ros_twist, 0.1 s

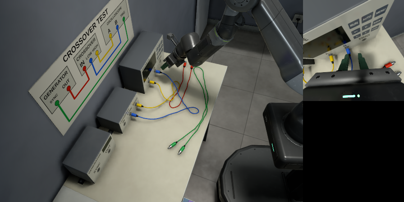R 599 -368 79, 53 -24 -82, -58 -80 -14, 28. Camera 522 497 938, 12 -59 -80, -99 -8 -9

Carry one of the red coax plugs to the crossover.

twist: {linear: {x: -0.051, y: -0.026, z: 0.016}, angular: {x: -0.04, y: 0.31, z: -0.61}}
gripper: {position: 0.028}
